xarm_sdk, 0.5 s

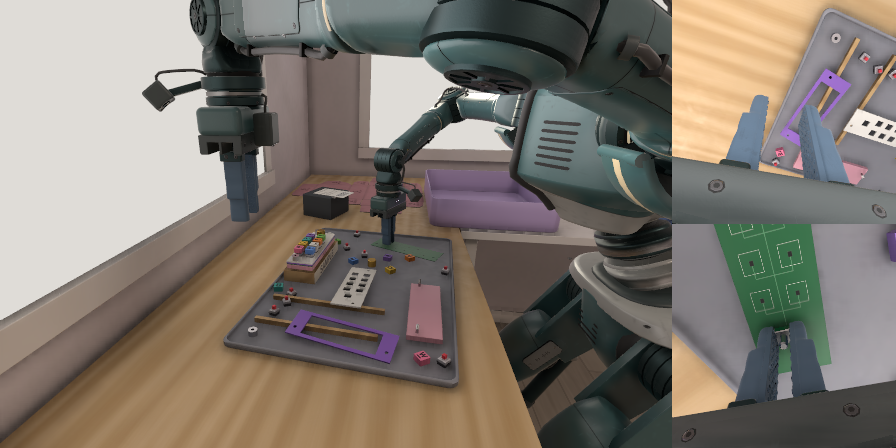R 346 -310 20, -3 3 -100, 49 87 1, 11. L 541 197 255, 0 1 -100, 0 -100 -1, 26. Base. Camera 376 629 390, 11 -94 -33, -99 -12 0
right.set_servo_cartesian([346.2, -310.1, 20.2, 179.5, -2.5, 150.6])
right.set_gripper_position(86)
left.set_servo_cartesian([541.2, 196.7, 255.4, -179.7, 0.2, 0.1])
left.set_gripper_position(203)
base.move(0.0, 0.0, 0.0)

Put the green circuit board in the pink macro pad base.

right.set_servo_cartesian([341.0, -298.6, 41.4, 179.4, -2.4, 148.1])
right.set_gripper_position(3)
base.move(-0.2, 0.0, 0.0)
